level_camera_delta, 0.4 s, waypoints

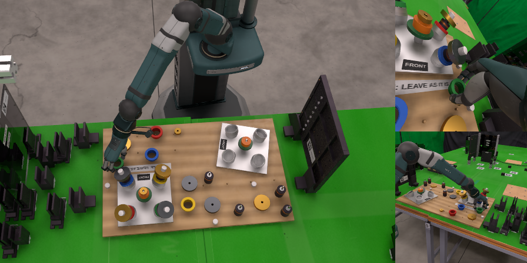R -213 1408 629, -1 100 -1, -58 -1 -81, 42, tips 15 19 124, 21 75 125, 4 76 125. Base. Camera 1448, 5 88 48, 100 -6 0

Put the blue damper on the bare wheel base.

R500465500500500500482t501514497i499490498m500493499
